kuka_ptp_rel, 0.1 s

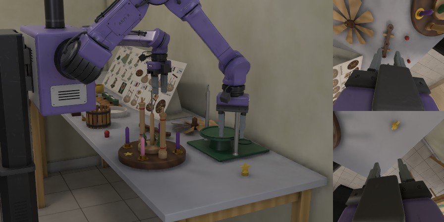R joints 145 17 -7 101 -1 -49 -44, 499 -360 172, 0 0 -100, 79 -62 0, 52. L joints 91 49 90 104 -54 -108 18, 501 184 198, 1 -3 -100, -95 -32 0, 36. Torso joints 756. Base. Camera -245 -1464 591, 41 87 -26, 90 -43 0

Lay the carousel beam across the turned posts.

L: PTP_REL {A1 -2.65, A2 -0.56, A3 -0.57, A4 -0.80, A5 -3.52, A6 2.41, A7 -1.50}
